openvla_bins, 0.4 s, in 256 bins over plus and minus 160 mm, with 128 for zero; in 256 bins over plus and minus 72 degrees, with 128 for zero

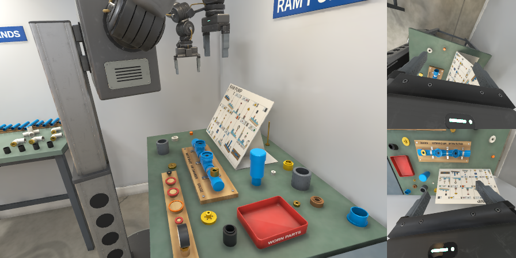R 80 -273 770, 6 92 38, -45 -32 84, 110. L -30 -319 1169, 6 92 38, 95 -17 25, 110. Base. Camera 491, -6 -92 -38

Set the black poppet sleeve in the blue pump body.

128 128 128 128 128 128 255 128 128 128 128 128 128 255 128 128 106
